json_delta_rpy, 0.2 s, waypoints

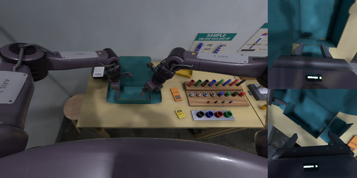R 472 -86 950, 8 29 -96, 63 -76 -18, 110. L 533 111 883, 7 0 -100, -100 1 -7, 60. Base. Head 0 58. Camera 123 -1 1528, 53 0 -85, 0 -100 0

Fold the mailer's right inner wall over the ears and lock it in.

{"right": {"position": {"x": 20.0, "y": -40.0, "z": 10.0}, "rotation": {"roll": 4.6, "pitch": 2.0, "yaw": -16.3}}, "left": {"position": {"x": -3.3, "y": 1.1, "z": -10.1}, "rotation": {"roll": 0.0, "pitch": 0.7, "yaw": 0.0}, "grip": 0.55}, "base": {"forward": 0.4, "left": -0.3, "turn_left": 0.0}, "head": {"pan": 0.3, "tilt": -0.1}}
